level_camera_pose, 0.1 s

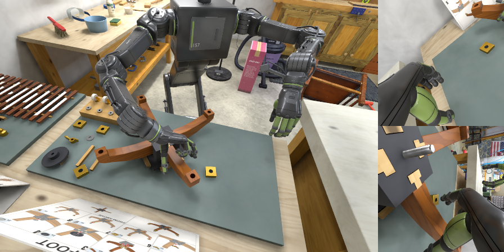R 5 523 331, 33 80 -50, 78 7 62, 96, tips 15 -13 123, 24 106 124, 6 106 125, -10 40 70, -21 38 62. L 338 442 449, 1 100 -1, 26 0 97, 59, tips 15 -10 124, 21 -83 125, 4 -84 125, -12 -84 122, -27 -83 111. Base. Camera 1385, 5 72 69, 100 -7 0
R501631333533580450578507562096t500500500i500500500m500500500r500500500l500500500 L585611362501600499526500597059t500500500i500500500m500500500r500500500l500500500 B500500500

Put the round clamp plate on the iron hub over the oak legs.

R499629333531581450581505559075t500518502i500487501m500488500r500500497l500501498 Ll499496498
